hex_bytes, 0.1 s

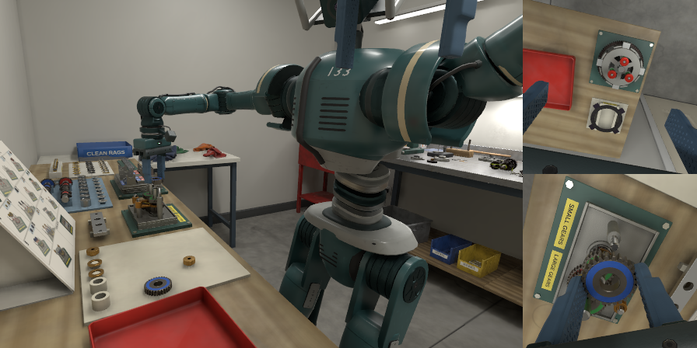R -317 231 906, 0 100 0, -39 0 -92, 46. L 126 -54 325, 0 100 0, 51 0 -86, 110. Base. Camera 379, 1 23 97, 100 -3 0

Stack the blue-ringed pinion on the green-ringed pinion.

7D57D282F800800800ABE800800800800800800000800800800
